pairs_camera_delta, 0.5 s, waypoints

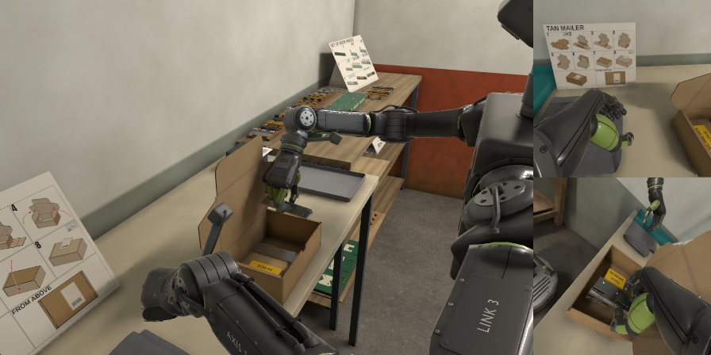R 50 77 997, 3 90 43, -48 39 -79, 20, tips 17 22 107, 17 70 108, 6 45 63, -10 42 57, -22 42 51. L -136 200 684, 16 49 86, 97 9 -23, 36, tips 15 -21 124, 21 -72 126, 4 -73 125, -12 -73 121, -27 -75 110. Base. Camera 638, -2 -90 -44

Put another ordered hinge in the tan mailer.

R: position x=-24 y=+83 z=+7 rotation rx=-0.1 ry=-1.5 rz=-0.1 grip=-15 thumb thumb_x=+0 thumb_y=+5 thumb_z=-2 index index_x=+1 index_y=-6 index_z=-3 middle middle_x=+0 middle_y=+0 middle_z=+0 ring ring_x=+0 ring_y=+0 ring_z=+0 little little_x=+0 little_y=+0 little_z=+0 | L: position x=+1 y=+0 z=+0 thumb thumb_x=+0 thumb_y=-1 thumb_z=+0 index index_x=+0 index_y=+0 index_z=+0 middle middle_x=+0 middle_y=-1 middle_z=+0 ring ring_x=+0 ring_y=+0 ring_z=+0 little little_x=+0 little_y=+0 little_z=+0 | base forward=+0 left=+0 turn_left=+0.0
